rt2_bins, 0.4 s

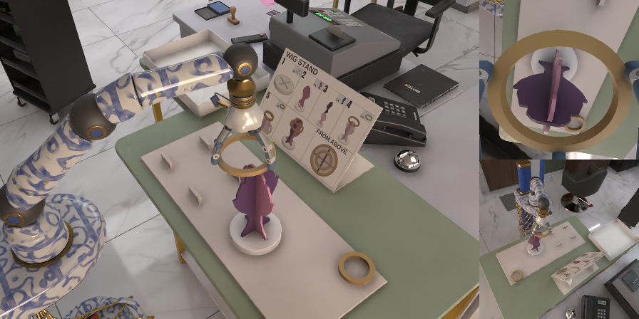R 565 -242 296, 1 -5 -100, 96 -29 2, 142, tips 0 -81 147, 69 40 147, -67 38 147. Base. Camera 109 -873 1045, 40 58 -71, 81 -58 -2

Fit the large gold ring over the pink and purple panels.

0 124 94 102 135 129 131 27 127 128 128 129 127 128 127 128 128 128 128 128
